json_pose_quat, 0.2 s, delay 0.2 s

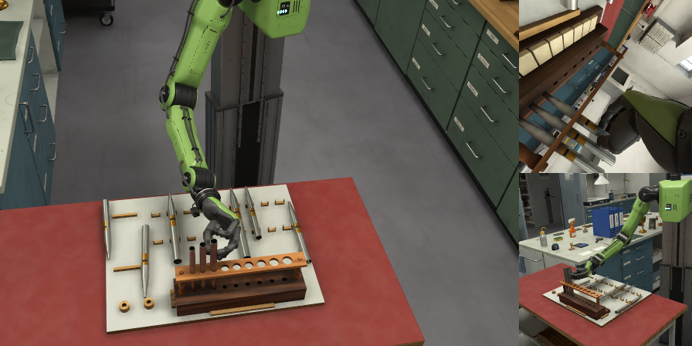R 611 -429 1098, 76 -65 -1, 65 76 -3, 10, tips 15 33 124, 24 59 125, 5 58 125, -10 36 63. Base. Camera 1398 -783 2167, -63 36 -68, 45 89 6
{"arm": {"position": [0.611, -0.429, 1.098], "rotation": [0.657, 0.235, 0.671, -0.251], "gripper": 0.010, "thumb": [0.015, 0.033, 0.124], "index": [0.024, 0.059, 0.125], "middle": [0.005, 0.058, 0.125], "ring": [-0.010, 0.036, 0.063]}, "base": [0.000, 0.000, 0.000]}

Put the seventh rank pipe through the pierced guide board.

{"arm": {"position": [0.611, -0.429, 1.095], "rotation": [0.656, 0.237, 0.671, -0.251], "gripper": 0.000, "thumb": [0.017, 0.053, 0.116], "index": [0.022, 0.049, 0.121], "middle": [0.005, 0.048, 0.120]}}
